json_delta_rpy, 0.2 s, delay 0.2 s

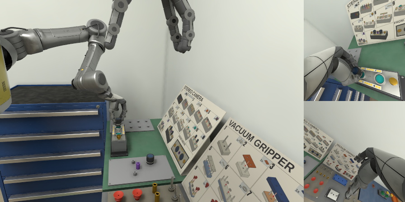R 570 -337 498, 0 0 -100, 100 0 0, 104, tips 9 -10 133, 25 112 135, 7 113 135, -11 113 131. L 527 192 119, 0 0 -100, -76 -64 0, 24, tips 15 -30 134, 26 -70 135, 7 -71 135, -12 -46 60. Base. Camera 516 -672 509, 19 93 -32, 98 -19 4

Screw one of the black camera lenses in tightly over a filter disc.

{"left": {"position": {"x": 0.0, "y": -0.5, "z": -2.8}, "grip": 0.09}}
